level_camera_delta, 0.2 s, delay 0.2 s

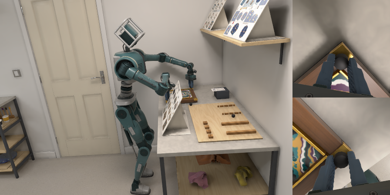R 118 710 1961, 0 100 0, -56 0 -83, 23. L 382 708 2244, 0 100 0, 53 0 -85, 23. Base. Camera 770, -3 33 94, 99 11 0

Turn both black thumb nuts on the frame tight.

R500499501501575500490 L501500500500576500490 B500500500
